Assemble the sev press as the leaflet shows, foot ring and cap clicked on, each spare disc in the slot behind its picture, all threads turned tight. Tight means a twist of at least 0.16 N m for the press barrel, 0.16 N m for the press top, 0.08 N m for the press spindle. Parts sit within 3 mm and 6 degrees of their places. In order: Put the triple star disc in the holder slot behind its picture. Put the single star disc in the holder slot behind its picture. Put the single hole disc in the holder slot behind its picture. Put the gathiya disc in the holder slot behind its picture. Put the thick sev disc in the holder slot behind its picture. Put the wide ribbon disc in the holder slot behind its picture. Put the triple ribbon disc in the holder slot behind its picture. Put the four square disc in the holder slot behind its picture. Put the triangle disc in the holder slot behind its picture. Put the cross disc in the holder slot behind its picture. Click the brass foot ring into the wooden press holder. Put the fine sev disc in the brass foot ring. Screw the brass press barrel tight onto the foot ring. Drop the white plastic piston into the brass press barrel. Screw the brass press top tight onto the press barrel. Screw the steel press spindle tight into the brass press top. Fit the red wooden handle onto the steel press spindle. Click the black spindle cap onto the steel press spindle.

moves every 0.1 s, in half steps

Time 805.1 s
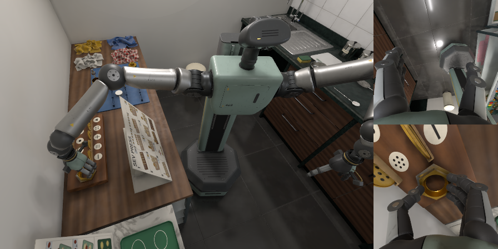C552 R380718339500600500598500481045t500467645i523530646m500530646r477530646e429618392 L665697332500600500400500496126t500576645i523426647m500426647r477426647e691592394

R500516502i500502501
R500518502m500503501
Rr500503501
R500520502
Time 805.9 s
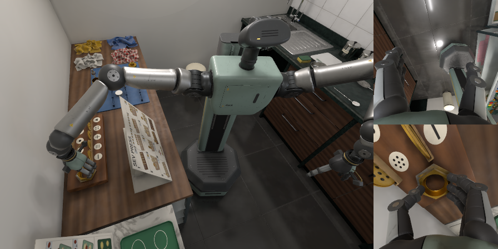C552 R380717339500600500598500481045t500468645i523531647m500531647r477531647e429618391 L664697331500600500400500496126t500576645i523426647m500426647r477426647e691592394

R500436516t500508500i500492500m500491500r500491500
R505416534500498500500t500505500i500495500m500495500r500495500
R505428561500496500500t500505500i500495500m500495500r500494500
R507458581500494500500i500498500m500499500r500499500
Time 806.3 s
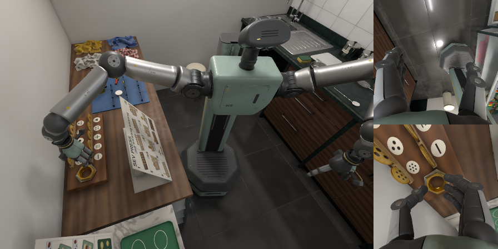C552 R381703348500600500599500483031t500475645i523524647m500524647r477523647e430610400 L665697332500600500400500496126t500576645i523426647m500426647r477426647e692592395

R504480593500492498500t500509498i500495499m500495499r500495499
R504492601501490496500t500502500i500498500m500498500r500498500e505474581
R505498606500490498500t500503499i500498499m500498499r500498499e511472578
R507498608500492498500t500510497i500494499m500494499r500494499e518472578
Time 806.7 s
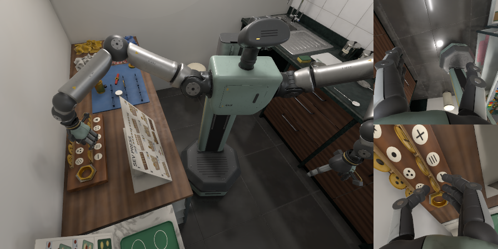C552 R382702371502600500600498490024t500479644i523521646m500521646r477520646e431604420 L664697331500600500400500496126t500576645i523426647m500426647r477426647e692592394

R509498608500492498500t500502500i500499500m500499500r500499500
R508496610500490498500t500507498i500497499m500497499r500496499
R507498610501490496500t500495502i500502501m500502501r500502501
R506498612501492496500
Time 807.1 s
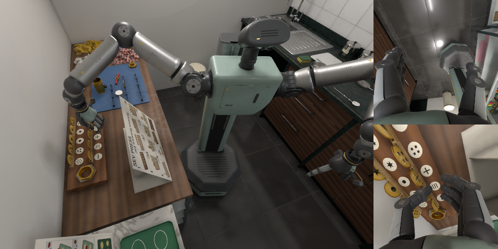C552 R383702395504600500600496497018t500483644i523519646m500519646r477518646e436598435 L664697331500600500400500496126t500576645i523426647m500426647r477426647e691592394

R507498610500492498500
R507496608500490498500
R507496608500490498500
R507498608500490498500
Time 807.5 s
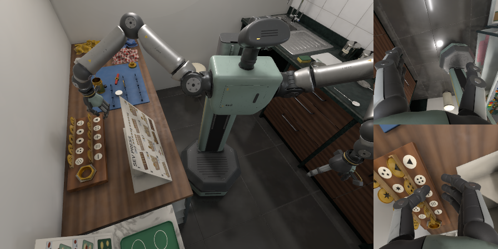C552 R385701419505600500600495505023t500479645i523520647m500520647r477519647e443594446 L664697331500600500400500496126t500576645i523426647m500426647r477426647e691592394

R505500608500490498500
R505498610500492498500
R505498608500492498500
R507498610501490496500
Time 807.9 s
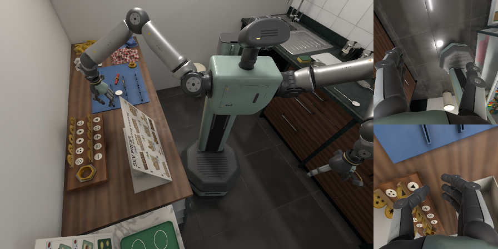C552 R386702442507600501599493512023t500479645i523520647m500520647r477519647e448592453 L664697331500600500400500496126t500576645i523426647m500426647r477426647e691592394

R506498612501490496500
R506498612500492498500
R507500608500492498500
R507500610500490498500
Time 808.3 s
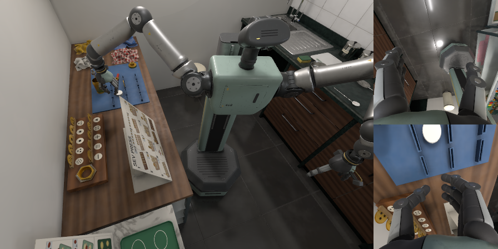C552 R387701467510600501598490519023t500479645i523520647m500520647r477519647e450592457 L664697332500600500400500496126t500576645i523426647m500426647r477426647e691592394

R505498608500490498500
R505498608502492498500
R505500608502492498500
R507500606500490498500
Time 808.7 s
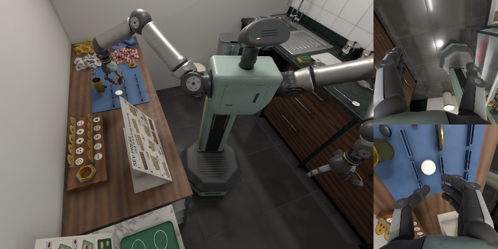C552 R388701490511599503596488525023t500479645i523520647m500520647r477519647e449595460 L664697332500600500400500496126t500576645i523426647m500426647r477426647e691592394

R506502604500490500500
R506506602502492500500
R505518581502494498500
R505532562502494498500
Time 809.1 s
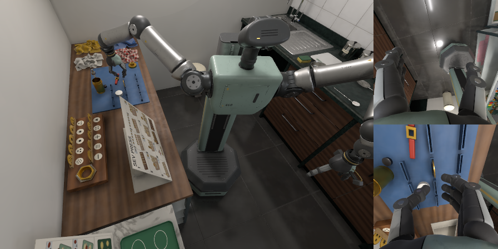C552 R389704510512599504594487531023t500479645i523520647m500520647r477519647e447603464 L664697332500600500400500496126t500576645i523426647m500426647r477426647e691592394

R502540535
R501538515
R502526502
hold
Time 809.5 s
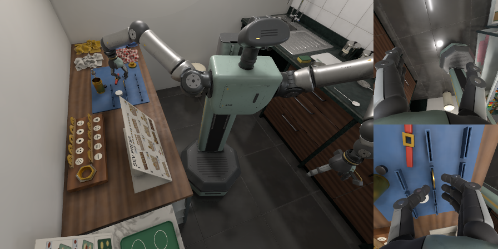C552 R389711513512599504594487532023t500479645i523520647m500520647r477519647e445610466 L664697332500600500400500496126t500576645i523426647m500426647r477426647e691592394

R502500500500500500500
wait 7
R500500500
hold
hold
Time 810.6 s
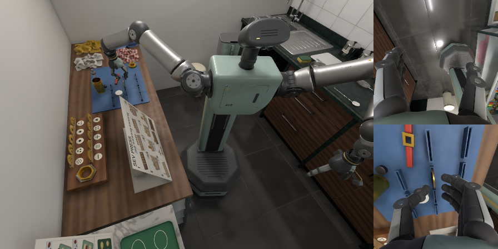C552 R389712513512599504594487532023t500479645i523520647m500520647r477519647e445610466 L664697332500600500400500496126t500576645i523426647m500426647r477426647e691592394

R502502498t500501500i500499500m500499500r500499500
R502518498t500504500i500496500m500496500r500496500
R500536498t500505500i500495500m500495500r500495500
R500538500t500505500i500495500m500495500r500495500
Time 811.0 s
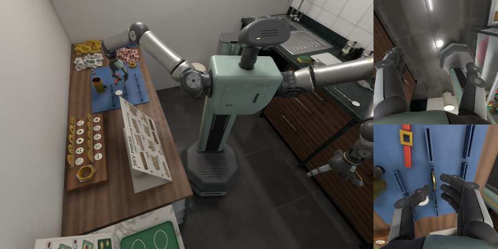C552 R389716513512599504594487532018t500482645i523517647m500517647r477517647e444612467 L664697332500600500400500496126t500576645i523426647m500426647r477426647e691592394

R500532500t500505500i500495500m500495500r500495500
R502516500t500505500i500495500m500495500r500495500
Rt500505500i500495500m500495500r500495500
Rt500505500i500495500m500495500r500494500
